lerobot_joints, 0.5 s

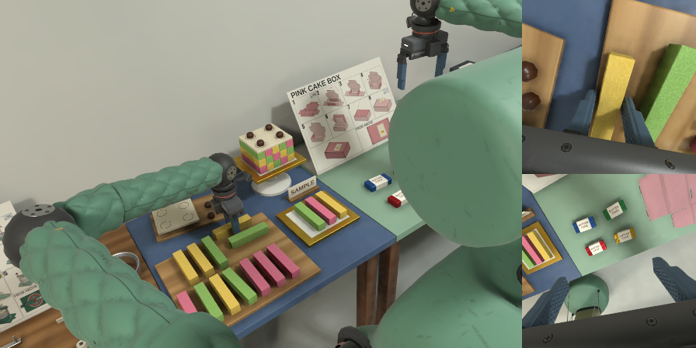R joints 104 62 -92 96 -83 98 -146, 791 -462 1142, 0 0 -100, 0 -100 0, 110. L joints 89 31 -108 88 89 -71 -23, 851 117 811, 1 0 -100, -99 -17 -1, 34. Torso joints 661. Camera -81 269 1642, 79 -22 -58, -35 -93 -12
{"right_j1.pos": 103.6, "right_j2.pos": 62.3, "right_j3.pos": -92.3, "right_j4.pos": 95.7, "right_j5.pos": -83.1, "right_j6.pos": 98.3, "right_j7.pos": -146.2, "right_grip.pos": 100, "left_j1.pos": 88.8, "left_j2.pos": 31.4, "left_j3.pos": -108.2, "left_j4.pos": 88.0, "left_j5.pos": 88.9, "left_j6.pos": -70.6, "left_j7.pos": -23.3, "left_grip.pos": 31, "t1.pos": 661.3}

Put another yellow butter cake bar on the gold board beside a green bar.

{"right_j1.pos": 103.6, "right_j2.pos": 62.3, "right_j3.pos": -92.3, "right_j4.pos": 95.7, "right_j5.pos": -83.1, "right_j6.pos": 98.3, "right_j7.pos": -146.2, "right_grip.pos": 100, "left_j1.pos": 88.7, "left_j2.pos": 31.5, "left_j3.pos": -108.2, "left_j4.pos": 88.0, "left_j5.pos": 88.8, "left_j6.pos": -70.6, "left_j7.pos": -23.4, "left_grip.pos": 21, "t1.pos": 661.3}
